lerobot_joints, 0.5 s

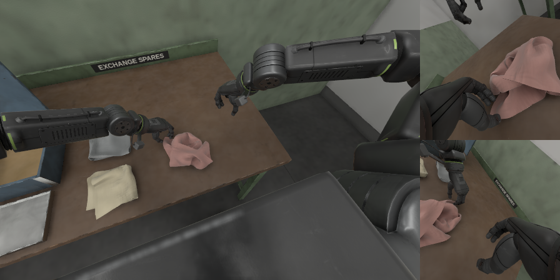R joints 118 67 -123 132 68 -52 47, 438 -199 158, -5 -2 -100, 90 43 -6, 41, tips 13 13 104, 20 66 105, 5 66 105, -8 34 55, -18 33 50. L joints 93 31 -122 100 90 -23 -3, 488 27 25, 0 0 -100, -34 94 0, 24, tips 12 -21 104, 20 -58 105, 5 -58 105, -8 -34 56, -18 -32 50. Torso joints 689. Base. Head -20 58. Camera 118 -24 545, 50 -18 -85, -34 -94 0
{"right_j1.pos": 117.6, "right_j2.pos": 67.4, "right_j3.pos": -122.7, "right_j4.pos": 132.4, "right_j5.pos": 68.3, "right_j6.pos": -52.4, "right_j7.pos": 47.2, "right_grip.pos": 51, "right_thumb_x.pos": 12.7, "right_thumb_y.pos": 12.8, "right_thumb_z.pos": 104.3, "right_index_x.pos": 19.6, "right_index_y.pos": 65.8, "right_index_z.pos": 105.0, "right_middle_x.pos": 4.9, "right_middle_y.pos": 66.4, "right_middle_z.pos": 104.8, "right_ring_x.pos": -8.3, "right_ring_y.pos": 33.8, "right_ring_z.pos": 55.3, "right_little_x.pos": -18.0, "right_little_y.pos": 32.7, "right_little_z.pos": 49.9, "left_j1.pos": 93.3, "left_j2.pos": 31.0, "left_j3.pos": -121.8, "left_j4.pos": 99.8, "left_j5.pos": 89.8, "left_j6.pos": -22.6, "left_j7.pos": -3.4, "left_grip.pos": 29, "left_thumb_x.pos": 12.3, "left_thumb_y.pos": -21.3, "left_thumb_z.pos": 104.1, "left_index_x.pos": 20.1, "left_index_y.pos": -57.5, "left_index_z.pos": 105.5, "left_middle_x.pos": 5.2, "left_middle_y.pos": -57.5, "left_middle_z.pos": 105.3, "left_ring_x.pos": -8.3, "left_ring_y.pos": -33.8, "left_ring_z.pos": 56.0, "left_little_x.pos": -17.5, "left_little_y.pos": -32.4, "left_little_z.pos": 50.3, "t1.pos": 689.5, "forward.pos": 0.0, "left.pos": 0.0, "turn_left.pos": 0.0, "pan.pos": -19.9, "tilt.pos": 58.0}

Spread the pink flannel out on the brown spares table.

{"right_j1.pos": 117.6, "right_j2.pos": 67.4, "right_j3.pos": -122.7, "right_j4.pos": 132.4, "right_j5.pos": 68.3, "right_j6.pos": -52.4, "right_j7.pos": 47.2, "right_grip.pos": 50, "right_thumb_x.pos": 12.7, "right_thumb_y.pos": 12.2, "right_thumb_z.pos": 104.3, "right_index_x.pos": 19.6, "right_index_y.pos": 66.0, "right_index_z.pos": 105.0, "right_middle_x.pos": 4.9, "right_middle_y.pos": 66.3, "right_middle_z.pos": 104.9, "right_ring_x.pos": -8.4, "right_ring_y.pos": 33.6, "right_ring_z.pos": 55.0, "right_little_x.pos": -17.6, "right_little_y.pos": 32.7, "right_little_z.pos": 49.4, "left_j1.pos": 92.3, "left_j2.pos": 30.7, "left_j3.pos": -122.3, "left_j4.pos": 99.5, "left_j5.pos": 88.2, "left_j6.pos": -21.8, "left_j7.pos": -2.5, "left_grip.pos": 29, "left_thumb_x.pos": 12.2, "left_thumb_y.pos": -20.9, "left_thumb_z.pos": 104.5, "left_index_x.pos": 20.2, "left_index_y.pos": -57.5, "left_index_z.pos": 105.1, "left_middle_x.pos": 5.2, "left_middle_y.pos": -57.6, "left_middle_z.pos": 105.3, "left_ring_x.pos": -8.4, "left_ring_y.pos": -34.1, "left_ring_z.pos": 55.9, "left_little_x.pos": -18.2, "left_little_y.pos": -32.3, "left_little_z.pos": 50.3, "t1.pos": 689.5, "forward.pos": 0.0, "left.pos": 0.3, "turn_left.pos": 0.0, "pan.pos": -19.8, "tilt.pos": 58.0}
